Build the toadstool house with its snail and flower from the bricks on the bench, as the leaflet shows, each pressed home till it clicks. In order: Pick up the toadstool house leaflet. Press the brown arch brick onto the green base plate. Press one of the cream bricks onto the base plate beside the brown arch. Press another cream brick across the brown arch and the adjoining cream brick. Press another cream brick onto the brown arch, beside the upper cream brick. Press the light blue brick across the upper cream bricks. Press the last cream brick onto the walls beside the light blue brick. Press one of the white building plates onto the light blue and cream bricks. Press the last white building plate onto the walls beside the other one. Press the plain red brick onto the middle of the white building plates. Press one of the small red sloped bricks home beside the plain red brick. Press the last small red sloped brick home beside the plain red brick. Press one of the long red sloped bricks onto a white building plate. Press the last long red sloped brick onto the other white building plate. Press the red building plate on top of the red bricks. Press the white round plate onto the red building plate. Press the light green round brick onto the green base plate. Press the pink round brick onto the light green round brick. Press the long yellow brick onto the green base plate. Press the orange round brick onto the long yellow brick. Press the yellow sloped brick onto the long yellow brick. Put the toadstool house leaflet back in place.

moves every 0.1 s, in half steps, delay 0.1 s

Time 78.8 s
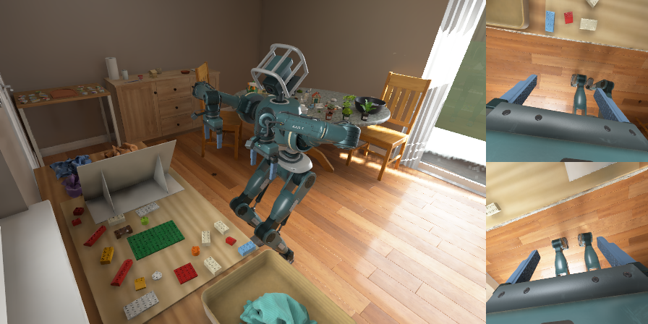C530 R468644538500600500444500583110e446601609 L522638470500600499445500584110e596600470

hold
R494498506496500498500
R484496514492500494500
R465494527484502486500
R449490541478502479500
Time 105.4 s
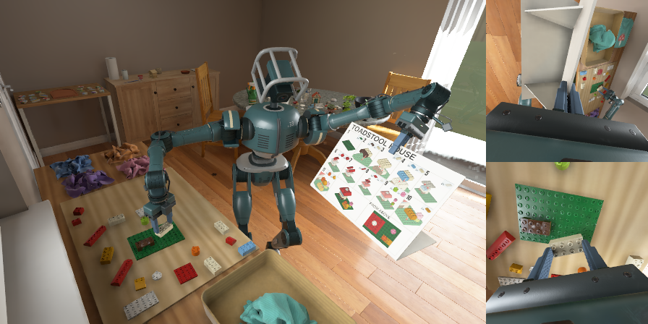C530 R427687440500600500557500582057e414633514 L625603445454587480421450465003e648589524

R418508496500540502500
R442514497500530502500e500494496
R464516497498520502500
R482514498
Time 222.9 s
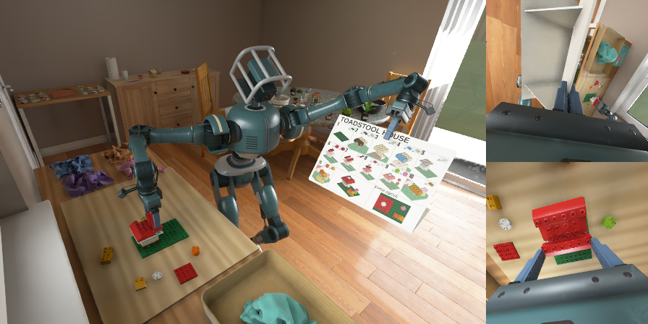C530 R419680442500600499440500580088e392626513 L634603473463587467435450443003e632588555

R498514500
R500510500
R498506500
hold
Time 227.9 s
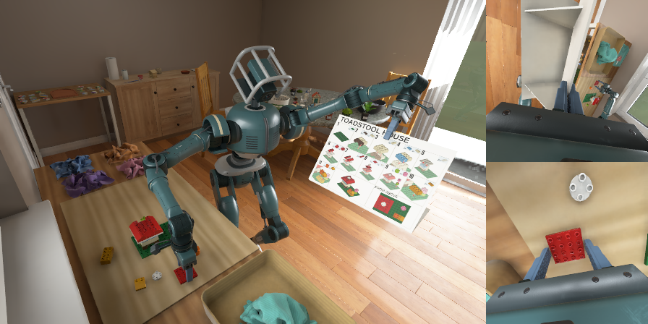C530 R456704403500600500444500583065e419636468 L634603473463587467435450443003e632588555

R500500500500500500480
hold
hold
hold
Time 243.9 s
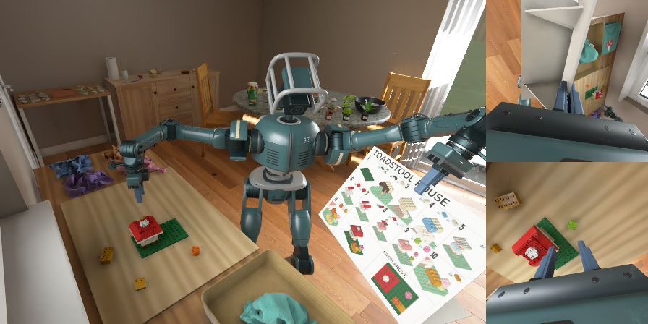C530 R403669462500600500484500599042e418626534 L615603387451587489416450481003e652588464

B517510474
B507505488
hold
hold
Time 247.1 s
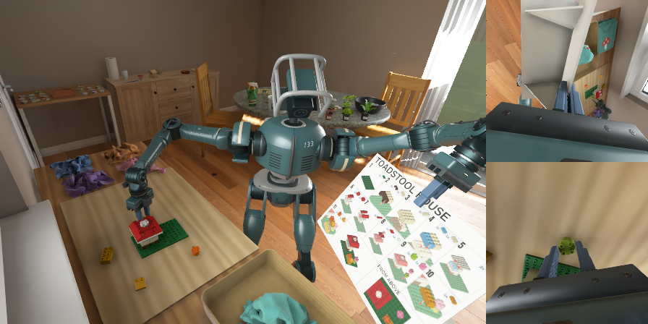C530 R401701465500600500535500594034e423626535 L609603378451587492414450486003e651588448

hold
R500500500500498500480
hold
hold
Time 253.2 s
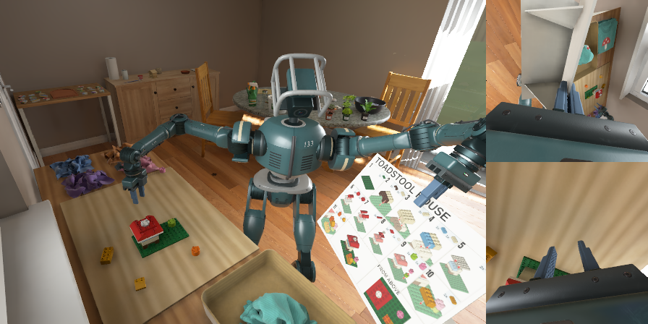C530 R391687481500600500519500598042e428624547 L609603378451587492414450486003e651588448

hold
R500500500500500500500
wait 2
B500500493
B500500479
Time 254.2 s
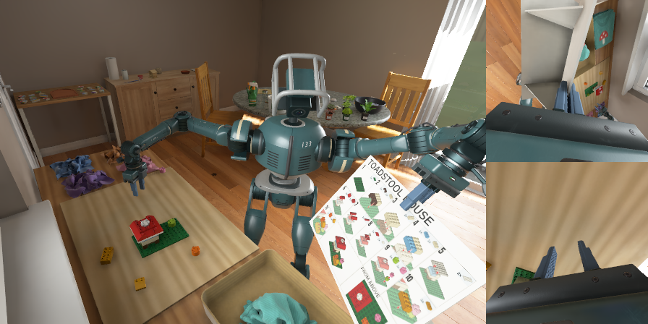C530 R387687501500600500528500596042e433624565 L592603372450587498413450496003e640588435

B500500427
B500500424
B500500427
B500500431
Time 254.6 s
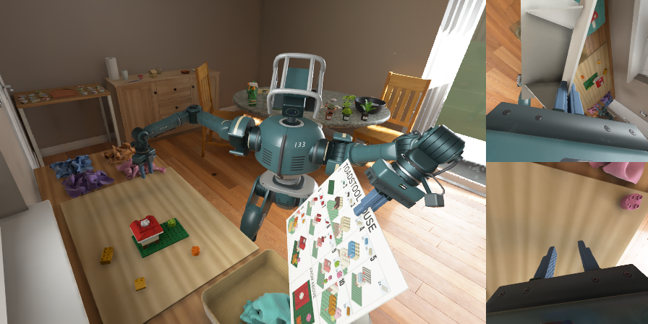C530 R386687533500600500546500589042e442624584 L564603368451587507414450512003e625588423

B500500439
B500500449
B500500463
B500500478
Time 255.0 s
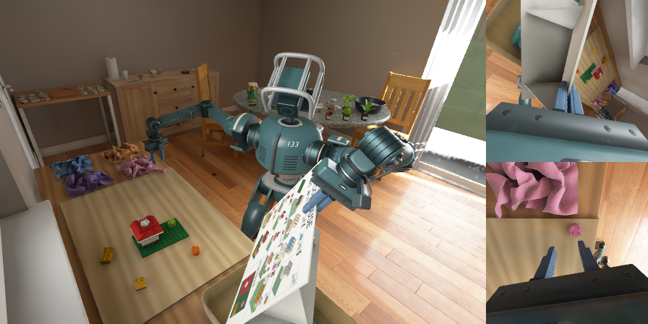C530 R392687564500600499561500579042e456624604 L536603370453587516418450528003e606588412

hold
hold
hold
hold
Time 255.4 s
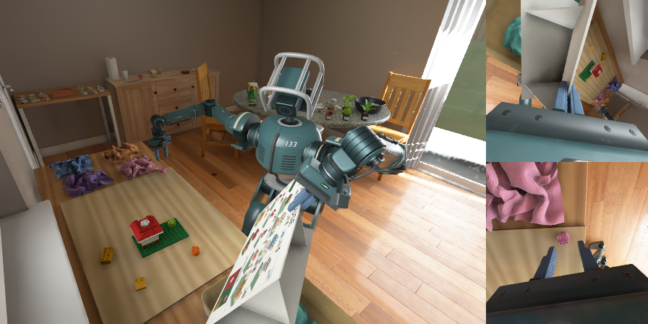C530 R394687570500600500564501577042e459624608 L530603370453587518419450531003e602588410

hold
R500514496
R498526492500498500500
R498534494
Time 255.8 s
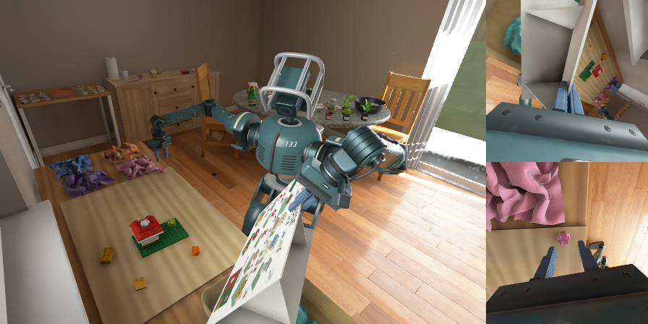C530 R394690569500600500564500577042e458624607 L530603370453587518419450531003e602588410

R498532498
R500522500
R500512500
R502506500
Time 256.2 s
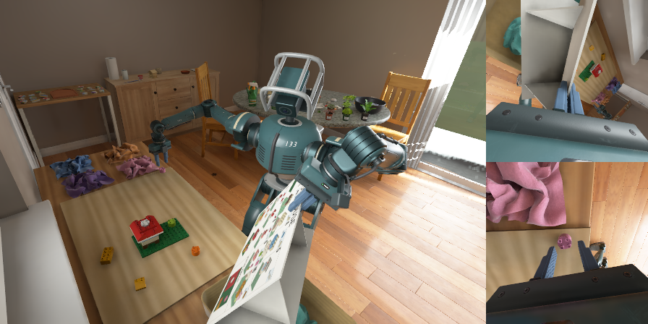C530 R393695569500600500564500577042e457624607 L530603370453587518419450531003e602588410

R500504500
R500502500502500500500
hold
hold
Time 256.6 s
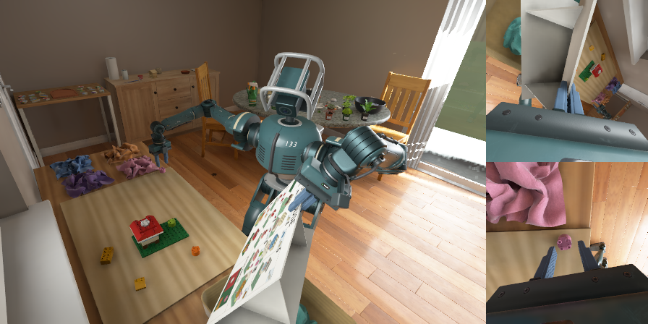C530 R393695569500600500564500577042e457624606 L530603370453587518419450531003e602588410

hold
R498506498
R494512494500498500500
R496516494
R498516496
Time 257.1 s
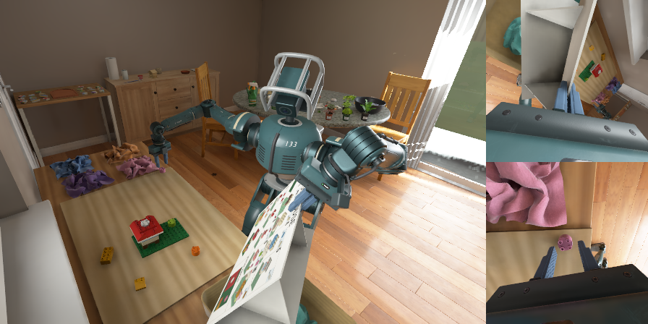C530 R393697568500600501563500578042e456625605 L530603370453587518419450531003e602588410

R498516500
R500516500500500500492
R500514500
R500508500
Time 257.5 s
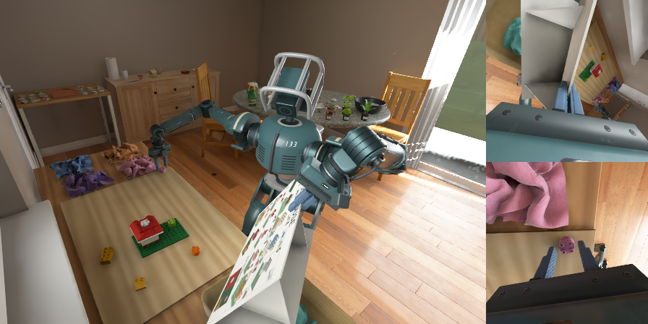C530 R393700568500600501563499578039e455625605 L530603370453587518419450531003e602588410

R500504500
hold
hold
R500500500500500500480
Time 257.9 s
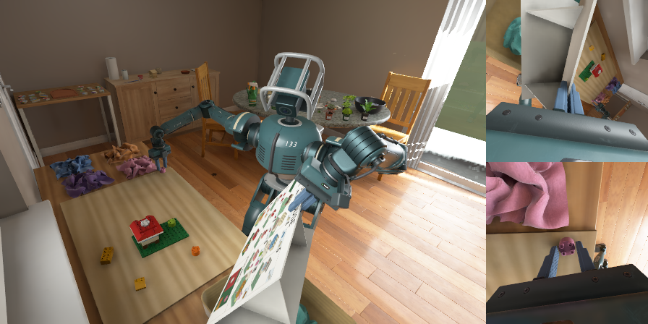C530 R393701568500600501563500578034e455625605 L530603370453587518419450531003e602588410

hold
hold
hold
hold
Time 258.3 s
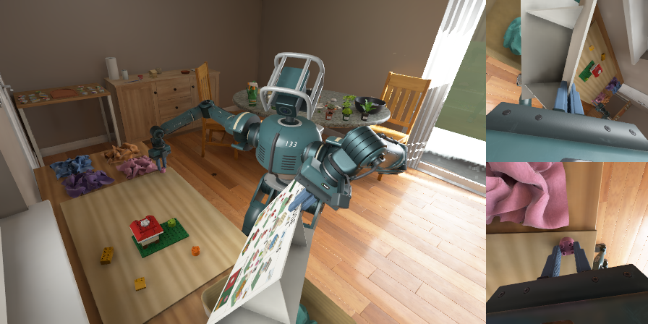C530 R393701568500600501563500578025e455625605 L530603370453587518419450531003e602588410

hold
R500480500
R502460496498498500500
R517446476498484500500e514500510
R533446453500468500500e508504506
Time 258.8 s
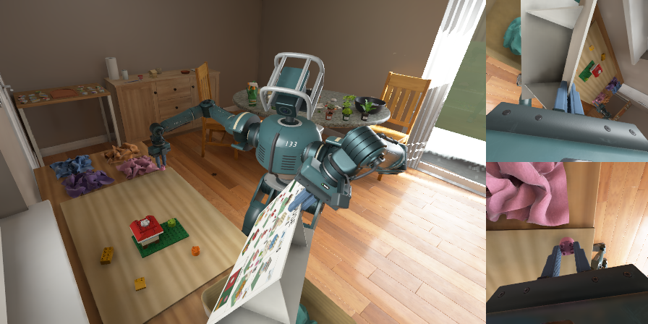C530 R394694566500600500559500581025e456624606 L530603370453587518419450531003e602588410

R550458431502454500500e506502504
R560474417500446500500e494502496
R564486410500440498500
R562492409500440498500
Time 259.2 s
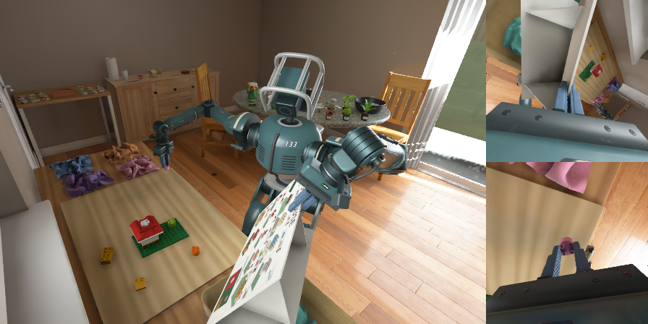C530 R404688552499600500531500595025e457625606 L530602370453587518419450531003e602588410

R558496419500446498500
R550494429498454500500
R535496449498466500500
R521498470500480500500
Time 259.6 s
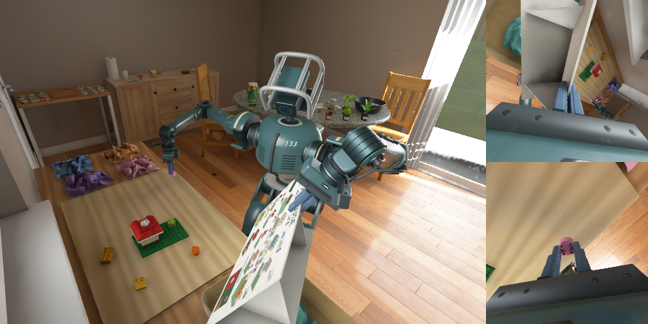C530 R416687536499600500493500600025e452625602 L530603370453587518419450531003e603588410

R510500486500490498500
hold
hold
hold
B500500504
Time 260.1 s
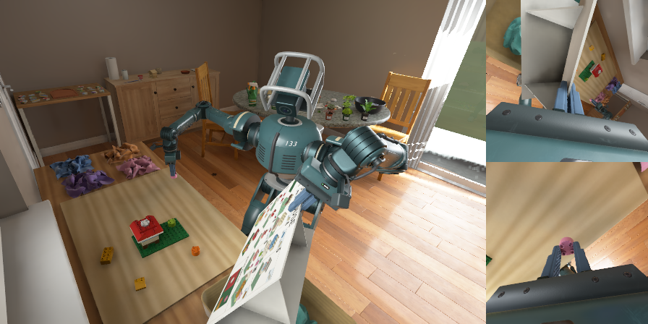C530 R418687533500600500487500599025e450625601 L530603370453587518419450531003e603588410

B500500514
B500500528
B500500542
B500500555
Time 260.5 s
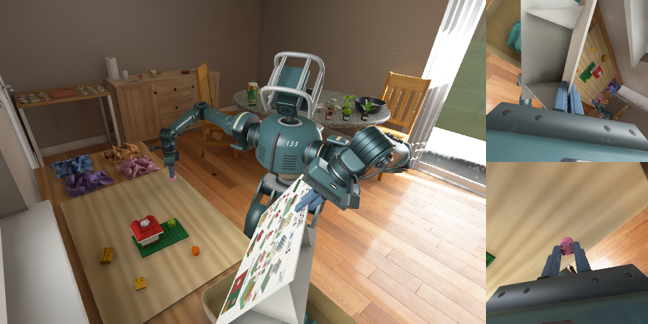C530 R417687525500600500482500598025e444625593 L538603369453587515417450527003e610588414

B500500565
B500501572
B500501574
B500500575
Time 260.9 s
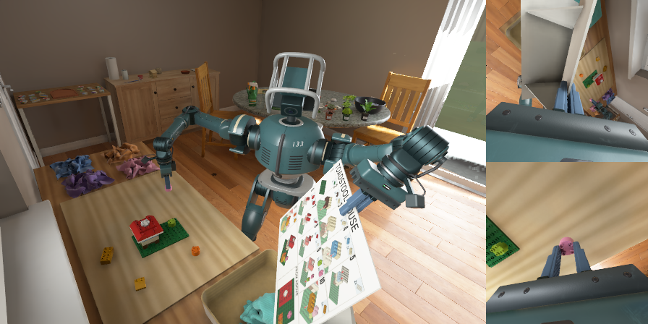C530 R418687502500600500466500594025e435625575 L564603368451587507414450512003e626588423

B500500572
B500500565
B500500555
B500500543
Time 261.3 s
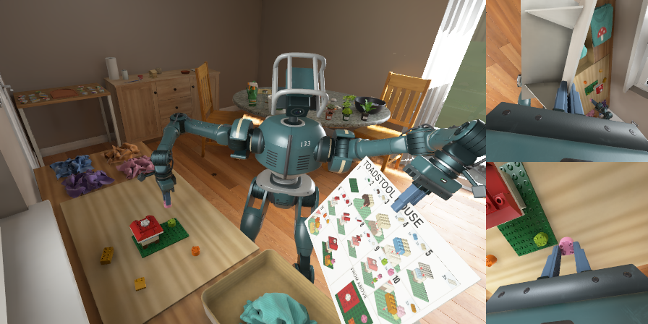C530 R425686474500600500447500585025e426625549 L595603373450587496414450494003e645588439

B500500529
B500500515
hold
hold
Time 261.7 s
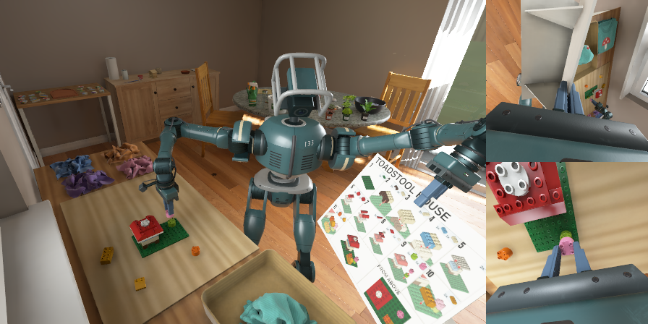C530 R430686461500600500439500579025e424625536 L609603378451587492415450486003e652588448

hold
hold
R502514498
R502526496
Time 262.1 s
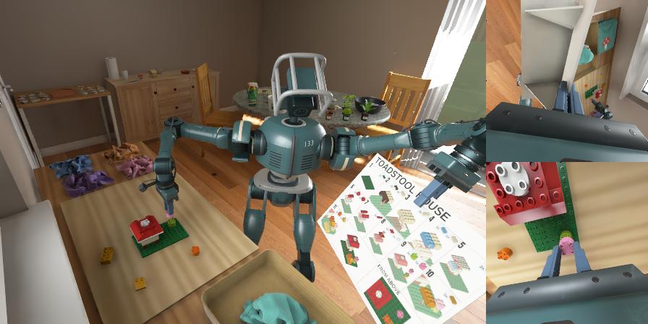C530 R430687462500600500439500579025e424625536 L609603378451587492414450486003e652588448

R502524498
R500514498
R500506500
R500504500
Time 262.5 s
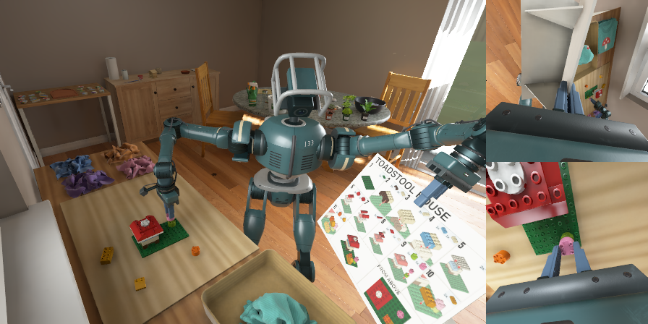C530 R430691461500600500439500579025e423625535 L609603378451587492414450486003e652588448

hold
hold
hold
R500508502
R502514504
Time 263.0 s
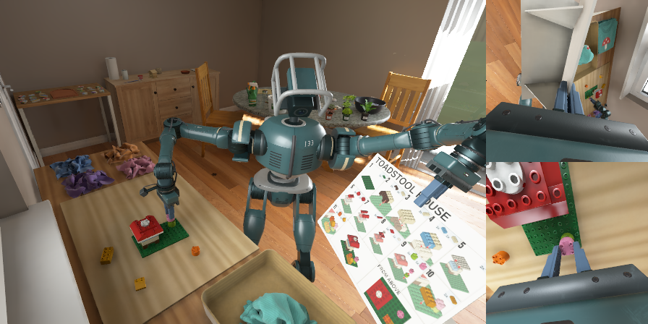C530 R430691461500600500439500579025e423625535 L609603378451587492414450486003e652588448

R504514504
R502510504
R498506502
hold
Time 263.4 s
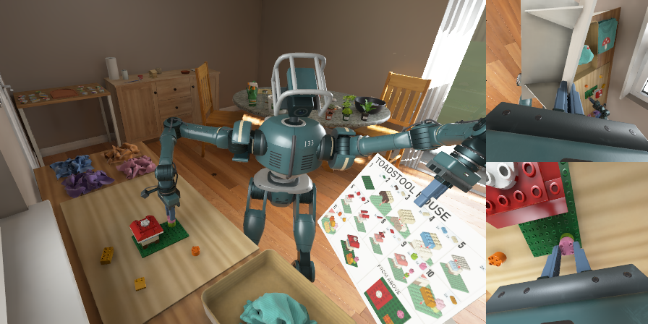C530 R431694462500600500439500579025e423625535 L609603378451587492414450486003e652588448

R498504498
R500506498
R500512498
R500518500
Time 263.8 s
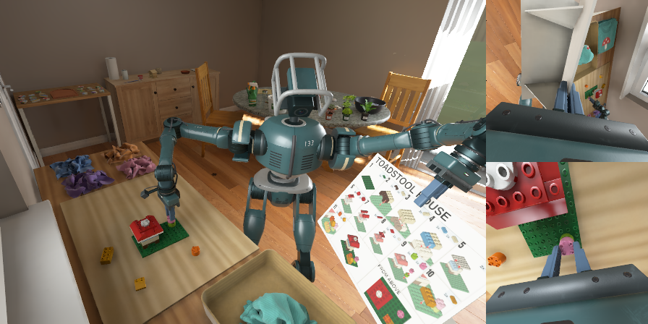C530 R431694462500600500439500579025e423625535 L609603378451587492414450486003e652588448

R500518500498500500500
R500516500
R500518500
hold
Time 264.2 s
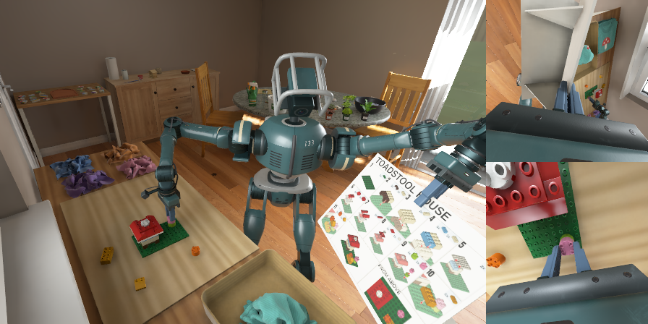C530 R431695462500600500439500579025e423625535 L609603378451587492415450486003e652588448

hold
R500508500
R500500500500500500510
hold
R500498500
hold
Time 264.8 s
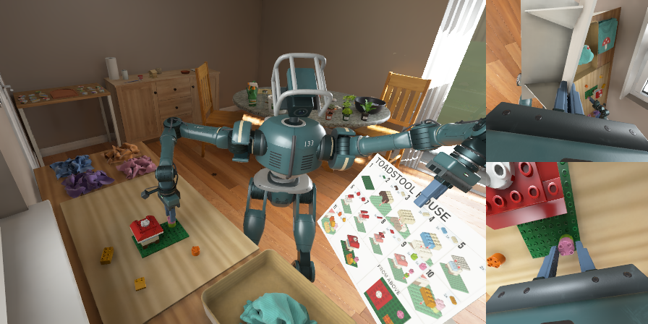C530 R431695462500600500439500579035e423625535 L609603378451587492414450486003e652588448

hold
hold
R500482500
R498458500
R494428494
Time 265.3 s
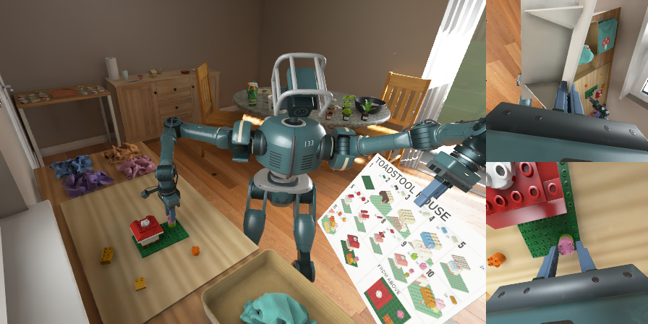C530 R431693462500600500439500579035e424624536 L609603378451587492414450486003e652588448

R482410486500504498539
R457412463500512498500
R429432440500520500500
R410472422502524500500
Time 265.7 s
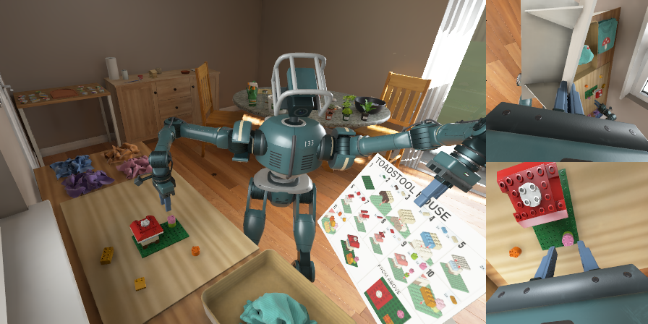C530 R426676458500600499442501582045e423625534 L609603378451587492414450486003e652588448

R402506414502526500500
R398526413500526500500
R398532415500526502500
R408538422500524502500e506512398
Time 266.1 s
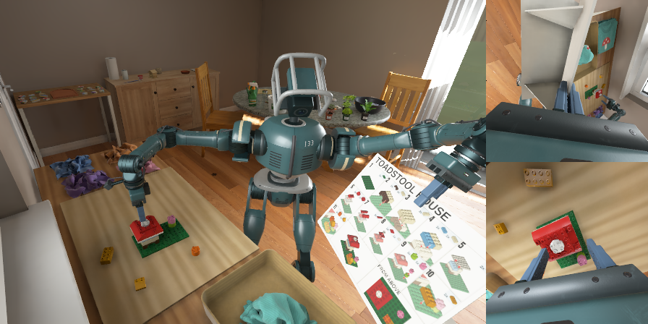C530 R406675440501600500458500591074e420628514 L609603378451587492414450486003e652588448

R416540428500522502500
R425542438498520504500
R437552448500516504500
R449556459500512504500
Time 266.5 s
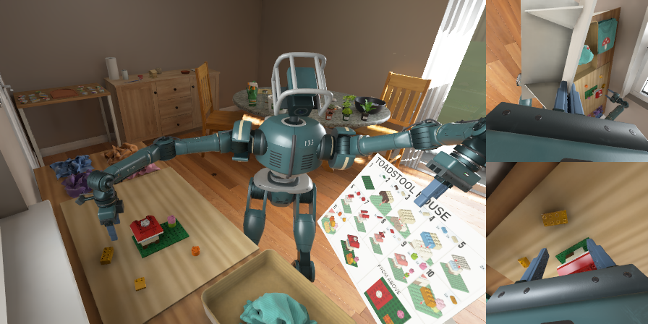C530 R389682425501600500473500596074e423631492 L609603378451587492414450486003e652587448

R467554473500508502500
R482546490500504502500
R492530498
R496516498
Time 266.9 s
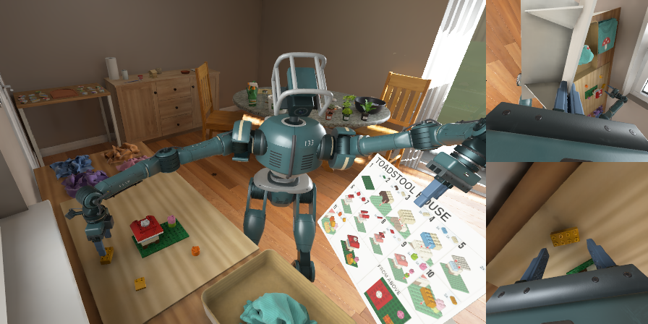C530 R382693419501600500480500598074e430634477 L609603378451587492414450486003e652587448

R498508498
hold
R498502500
hold
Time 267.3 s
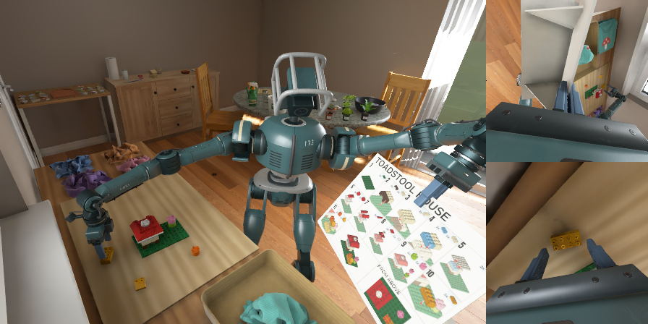C530 R381695419500600500480500598074e430635475 L609603378451587492414450486003e652587448

hold
R500502500
R500512498
R498524498
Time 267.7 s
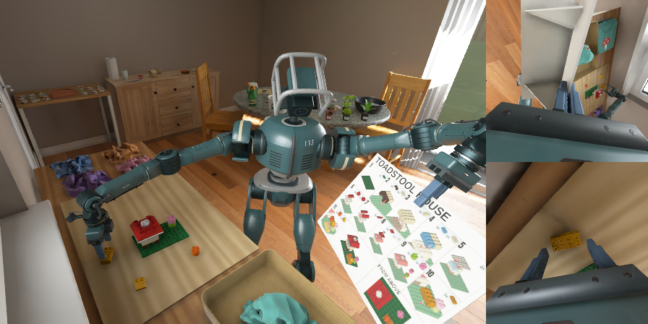C530 R381696419500600500480500598074e430635475 L609603378451587492414450486003e652587448

R498526498
R498520500500500500492
R500514498
R500508500
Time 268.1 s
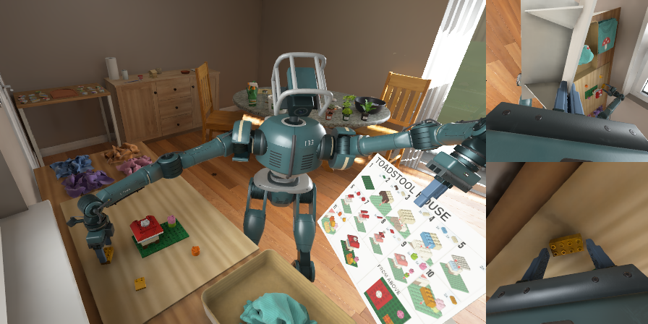C530 R381700419500600500479500598067e432637472 L609603378451587492414450486003e652587448

R500504500
hold
hold
R500500500500500500480
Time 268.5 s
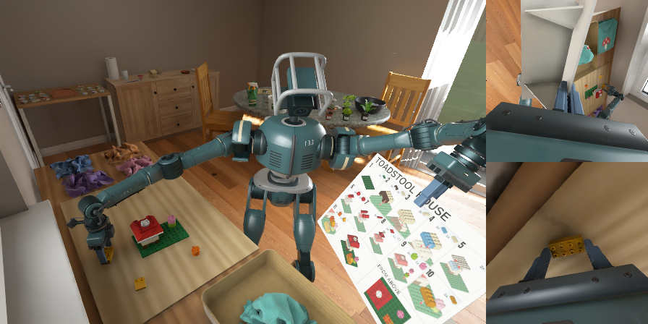C530 R381701418500600500479500598066e433638472 L609603378451587492414450486003e652587448

hold
hold
hold
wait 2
R500482502
